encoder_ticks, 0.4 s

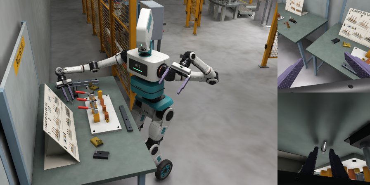R joints 56 46 -29 41 -86 100 85, 551 -382 29, 10 71 -70, -99 14 0, 34. L joints 99 133 -37 140 -61 80 33, 263 417 350, 80 5 -60, 20 -96 19, 128. Torso joints 342. Base. Camera 1419 1337 1130, -60 -63 -49, -72 69 1
2685,2566,1720,2519,1069,3182,3017,34,3172,3562,1632,3636,1351,2957,2428,128,342,0,0,2048

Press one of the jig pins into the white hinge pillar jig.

2678,2561,1720,2507,1071,3172,3009,34,3173,3563,1632,3636,1351,2957,2428,128,342,0,0,2048
